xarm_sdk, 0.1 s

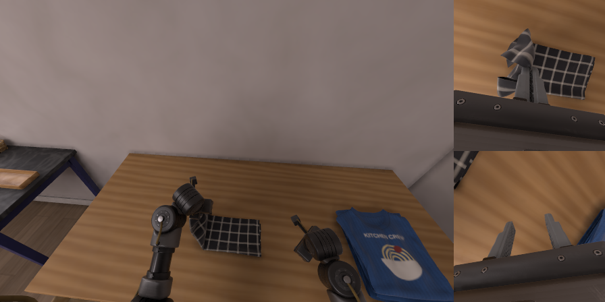R 441 -249 931, 37 -6 -93, 71 -62 33, 50. L 496 157 995, 37 -2 -93, 1 -100 3, 3. Base. Head 7 41. Camera 134 10 1649, 75 9 -66, 12 -99 0
right.set_servo_cartesian([441.0, -248.9, 931.0, 160.4, -10.8, 52.8])
right.set_gripper_position(387)
left.set_servo_cartesian([495.9, 156.7, 995.4, 178.2, -21.7, 1.0])
left.set_gripper_position(20)
base.move(0.0, 0.0, 0.0)
head.move(7.0, 41.3)

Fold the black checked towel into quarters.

right.set_servo_cartesian([441.1, -248.5, 931.1, 160.3, -10.8, 52.8])
left.set_servo_cartesian([496.5, 126.8, 995.2, 176.7, -22.3, 1.6])
left.set_gripper_position(0)
